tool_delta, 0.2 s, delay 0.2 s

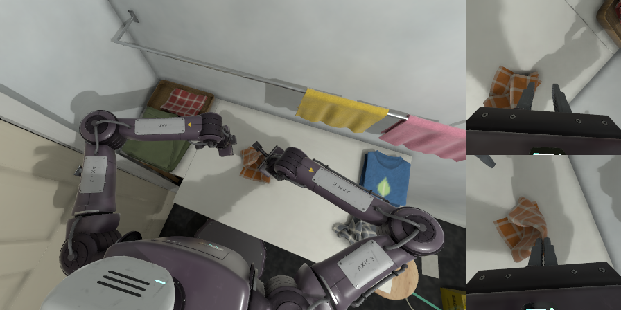R 72 824 265, -7 89 45, 66 -30 69, 3. L -88 820 326, 9 96 26, -12 -24 96, 32. Base. Camera 988, -8 94 32, 100 9 0

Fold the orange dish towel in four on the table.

R500500500500500500503 L511475512501502469500 B500500500
